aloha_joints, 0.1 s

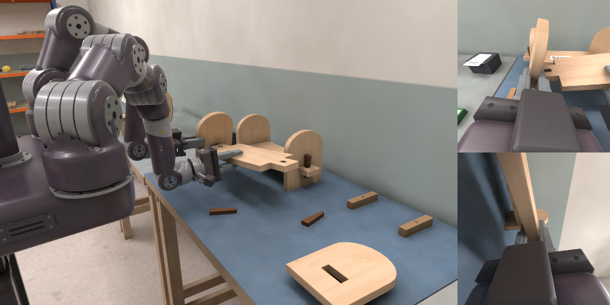R joints -51 63 39 69 57 -88 -103, 513 70 113, 99 -11 4, -3 11 99, 22. L joints 12 28 76 88 -8 -96 -14, 475 247 134, 99 7 -11, 4 -98 -21, 18. Torso joints 760. Base. Camera -19 -760 476, 49 81 -33, 85 -53 -5
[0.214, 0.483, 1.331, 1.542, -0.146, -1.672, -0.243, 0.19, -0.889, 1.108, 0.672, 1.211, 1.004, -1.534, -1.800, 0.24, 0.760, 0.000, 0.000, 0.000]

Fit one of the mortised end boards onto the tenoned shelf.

[0.198, 0.497, 1.335, 1.529, -0.131, -1.683, -0.241, 0.00, -0.889, 1.110, 0.673, 1.209, 1.003, -1.541, -1.800, 0.00, 0.760, 0.000, 0.000, 0.000]
